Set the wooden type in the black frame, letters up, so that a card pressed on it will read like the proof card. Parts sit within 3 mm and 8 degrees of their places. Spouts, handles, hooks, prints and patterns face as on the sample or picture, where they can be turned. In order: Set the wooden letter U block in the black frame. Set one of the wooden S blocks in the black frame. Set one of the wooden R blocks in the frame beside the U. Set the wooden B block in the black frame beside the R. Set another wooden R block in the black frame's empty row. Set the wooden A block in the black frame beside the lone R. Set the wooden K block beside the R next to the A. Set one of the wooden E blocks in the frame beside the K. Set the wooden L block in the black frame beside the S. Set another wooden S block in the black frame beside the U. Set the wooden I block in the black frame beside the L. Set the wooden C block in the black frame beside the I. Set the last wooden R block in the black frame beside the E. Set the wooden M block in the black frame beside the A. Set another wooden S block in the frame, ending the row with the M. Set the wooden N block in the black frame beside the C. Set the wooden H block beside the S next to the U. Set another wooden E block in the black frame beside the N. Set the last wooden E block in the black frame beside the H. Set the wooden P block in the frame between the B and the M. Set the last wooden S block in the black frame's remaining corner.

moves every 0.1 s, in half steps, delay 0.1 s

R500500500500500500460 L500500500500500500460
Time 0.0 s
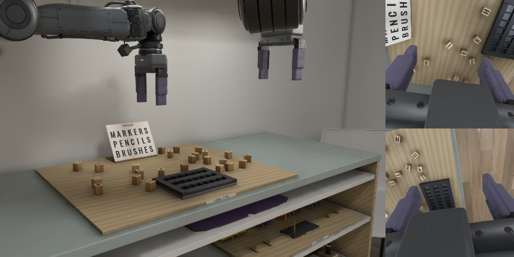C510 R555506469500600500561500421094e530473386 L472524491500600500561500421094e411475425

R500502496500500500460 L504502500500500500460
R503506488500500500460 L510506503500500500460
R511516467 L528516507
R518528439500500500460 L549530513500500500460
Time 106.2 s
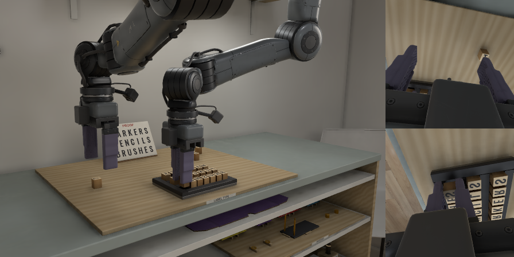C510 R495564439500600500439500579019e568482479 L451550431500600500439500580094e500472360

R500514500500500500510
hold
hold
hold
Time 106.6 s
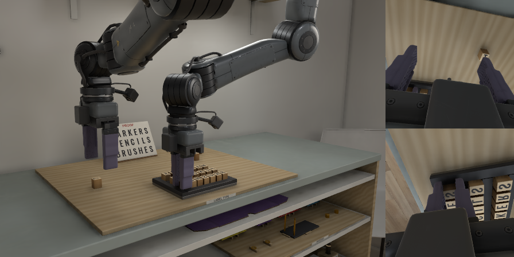C510 R495566439500600500439500579024e567481479 L451550431500600500440500580094e500472360

hold
R500490500
R500480502
R505474508
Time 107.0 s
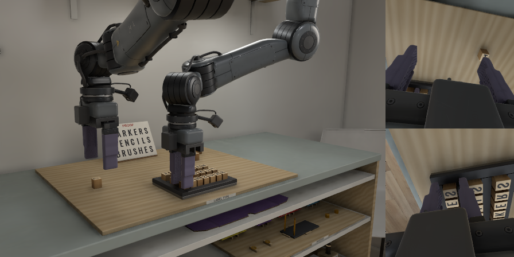C510 R495565439500600500439500579029e567481479 L451550431500600500440500580094e500472360

R514470519
R534472543
R550476571500500500540
R563474590500500500540
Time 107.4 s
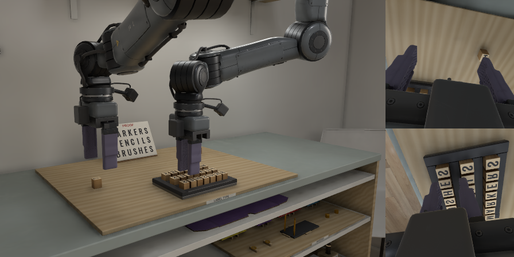C510 R500559446500600500439500579029e575482479 L451550431500600500439500580094e500472360

R568472596500500498540e582488505
R570474598500500498540e576486500
R570478600500500500540e570484498
R572484598500500500540
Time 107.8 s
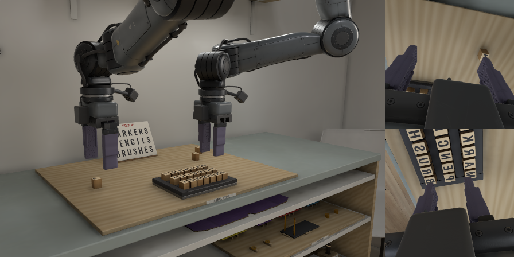C510 R515553467500600500439500579050e593479481 L451550431500600500440500580094e500472360

R570488596502500498537
R564492592
R555496581
R538500553 L500500500
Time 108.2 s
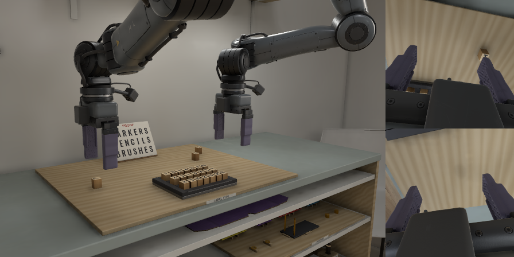C510 R530550488500600500439500579094e606474484 L451550431500600500439500580094e500472360

R520500526
R505500508
hold
R500502500
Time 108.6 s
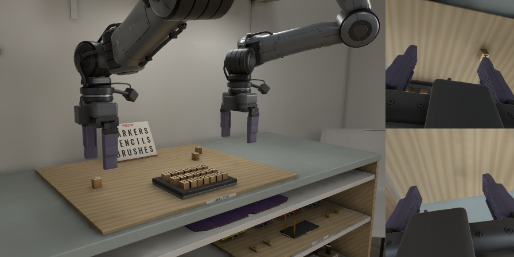C510 R534550493500600500439500579094e610471488 L451550431500600500439500580094e500472360

hold
hold
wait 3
R502500498
hold
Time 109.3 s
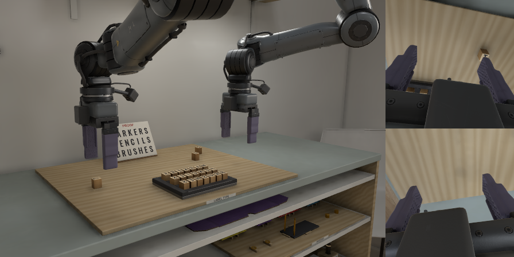C510 R534550493500600500439500579094e610471488 L451550431500600500439500580094e500472360

hold
hold
hold
hold
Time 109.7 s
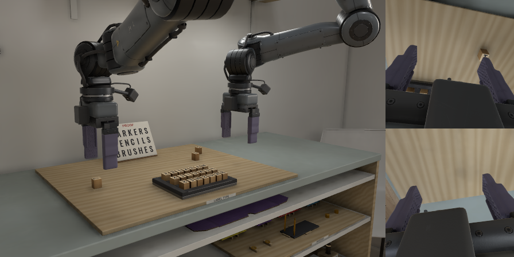C510 R534550493500600500439500579094e610471488 L451550431500600500440500580094e500472360

hold
hold
hold
hold
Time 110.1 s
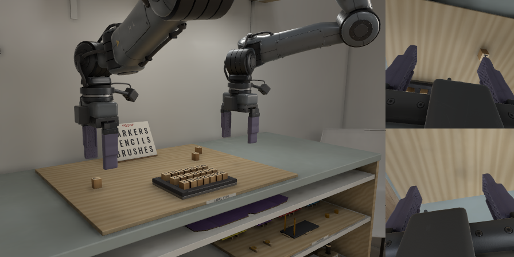C510 R534550493500600500439500579094e610471488 L451550431500600500439500580094e500472360

done
